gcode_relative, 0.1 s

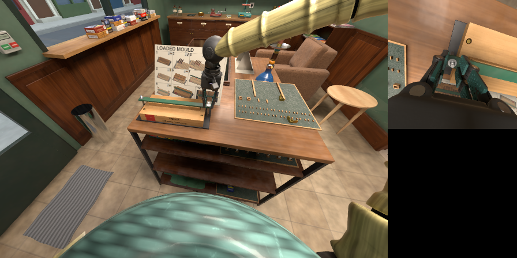R 662 5 104, 0 0 -100, 6 100 0, 26. Camera 128 10 492, 66 9 -74, 13 -99 0

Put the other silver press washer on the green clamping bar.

G91 G1 X0.1 Y-0.2 Z3.5
